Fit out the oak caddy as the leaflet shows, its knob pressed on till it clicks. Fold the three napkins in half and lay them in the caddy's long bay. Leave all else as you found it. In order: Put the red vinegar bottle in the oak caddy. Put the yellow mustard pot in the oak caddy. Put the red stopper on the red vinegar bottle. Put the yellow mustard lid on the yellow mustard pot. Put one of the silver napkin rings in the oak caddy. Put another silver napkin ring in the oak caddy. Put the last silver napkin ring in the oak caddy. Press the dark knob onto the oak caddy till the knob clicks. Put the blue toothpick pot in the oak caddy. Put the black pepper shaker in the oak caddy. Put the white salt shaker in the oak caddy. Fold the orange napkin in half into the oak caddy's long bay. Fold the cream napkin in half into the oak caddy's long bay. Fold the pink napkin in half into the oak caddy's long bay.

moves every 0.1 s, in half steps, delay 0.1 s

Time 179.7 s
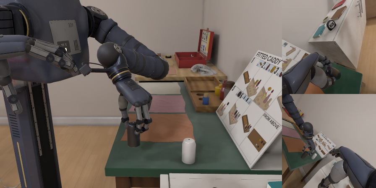C517 R456532360543587525575450544096t515488623i521606624m504606625r487607622l472604602e344504359 L494575413500600500425500566032t515479624i524433625m506433625r490457556l478458551e514552496

L533478565500488500500e535468554
L538492571501488502500m499507498
L538496574501488502500
L538498574500486500500
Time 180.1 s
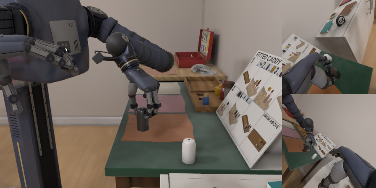C517 R456532360543587525575450544096t515488623i521606624m504606625r487607622l472604602e344504359 L501571427499600500420500560031t515479624i524433625m506433625r490457556l478458551e521546507

L536498573500486500500
L536496573502488499500
L536496573502488499500e504484579
L539496573500486500500
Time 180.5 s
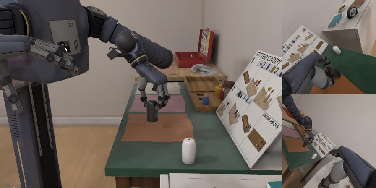C517 R456532360543587525575450544096t515488623i521606624m504606625r487607622l472604602e344504359 L509570443500600500414500552031t515479624i524433625m506433625r490457556l478458551e522546523

L539496573500486500500
L536498573501488502500
L536498573501488502500
L536496573502486499500
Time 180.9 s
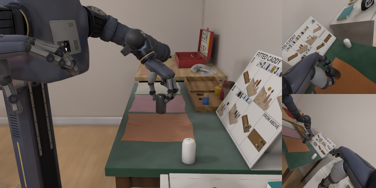C517 R456532360543587525575450544096t515488623i521606624m504606625r487607622l472604602e344504359 L517570458499600500410500543031t515479624i524433625m506433625r490457556l478458551e520542542

L536496573502486499500e481466581
L539496573500488500500
L539496573500488500500
L536496573500486500500
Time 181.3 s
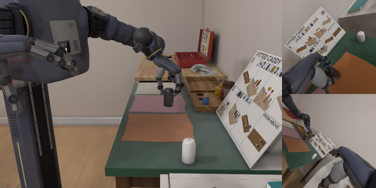C517 R456532360543587525575450544096t515488623i521606624m504606625r487607622l472604602e344504359 L525569474500600500406500534031t515479624i524433625m506433625r490457556l478458551e515536560

L536498573500486500500
L536498573500488500500
L538496574500488500500
L538496574500486500500
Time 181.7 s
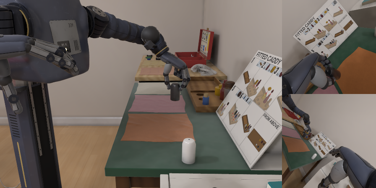C517 R456532360543587525575450544096t515488623i521606624m504606625r487607622l472604602e344504359 L533568490500600500403500525031t515479624i524433625m506433625r490457556l478458551e506527576

L536496573500486500500
L536496573502488499500
L539496573502488499500
L539498573500486500500
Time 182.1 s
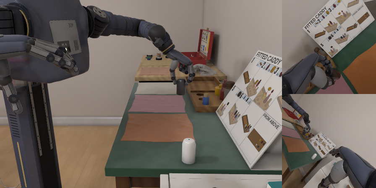C517 R456532361543587525575450544096t515488623i521606624m504606625r487607622l472604602e344504359 L541568506500600500401500516031t515479624i524433625m506433625r490457556l478458551e496516587

L538498571500486500500
L544500567500488500500
L556506558499490498500
L563514545500494500500
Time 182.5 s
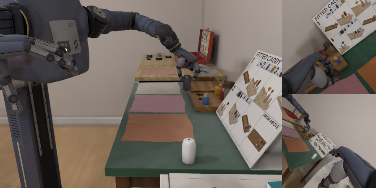C517 R456532361543587525575450544096t515488623i521606624m504606625r487607622l472604602e344504359 L550568521500600500400500506031t515479624i524433625m506433625r490457556l478458551e488507592

L569520533t500486497
L567524523
L558528514
L542530509
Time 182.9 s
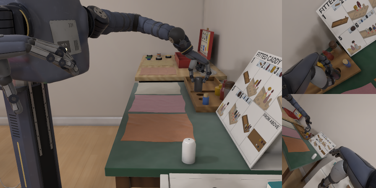C517 R456532361543587525575450544096t515488623i521606624m504606625r487607622l472604602e344504359 L565573527499600500400499504031t514479624i524433625m506433625r490457556l478458551e490509591

L521532505
L506528501
L500520500
L498510501
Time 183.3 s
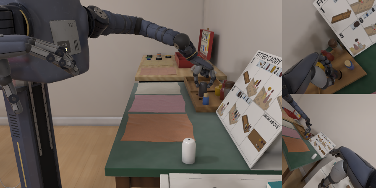C517 R456532361543587525575450544096t515488623i521606624m504606625r487607622l472604602e344504359 L569579528499600500400499505031t514479624i524433625m506433625r490457556l478458551e492513590

hold
L499500498
hold
hold
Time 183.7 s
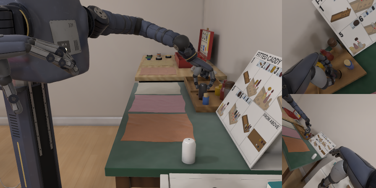C517 R456532361543587525575450544096t515488623i521606624m504606625r487607622l472604602e344504359 L569580528500600500400500504031t514479624i524433625m506433625r490457556l478458551e493513589

L500498500
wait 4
L500500500
L503502500
L503504500
L503506500
L503508500
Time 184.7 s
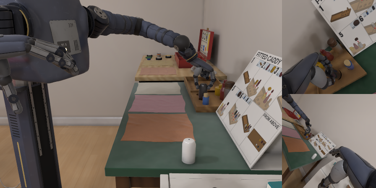C517 R456532361543587525575450544096t515488623i521606624m504606625r487607622l472604602e344504359 L569580528500600500400500505031t514479624i524433625m506433625r490457556l478458551e493514589

L503508500
L500508500
L500510500
L500510500
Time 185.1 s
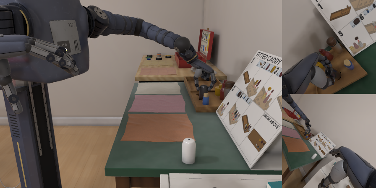C517 R456532361543587525575450544096t515488623i521606624m504606625r487607622l472604602e344504359 L570582528500600500400500504031t514479624i524433625m506433625r490457556l478458551e493515589

L500510500
L498510501
L498510501
L500508500
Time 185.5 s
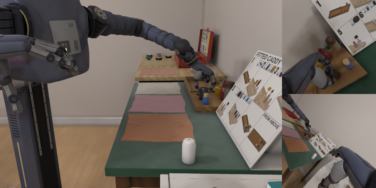C517 R456532361543587525575450544096t515488623i521606624m504606625r487607622l472604602e344504359 L570585528500600500400500504031t514479624i524433625m506433625r490457556l478458551e493515589

L500506497
L500504500
L500504500
hold
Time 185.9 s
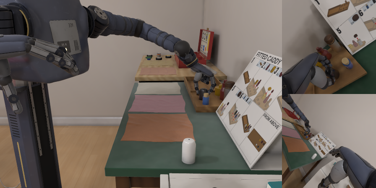C517 R456532360543587525575450544096t515488623i521606624m504606625r487607622l472604602e344504359 L570586528500600500400500505031t514479624i524433625m506433625r490457556l478458551e494516588

hold
hold
Lt501493499i500503499m500504499
Lt501500500i500500501m500501500
Lt500501500i500498500m500498500
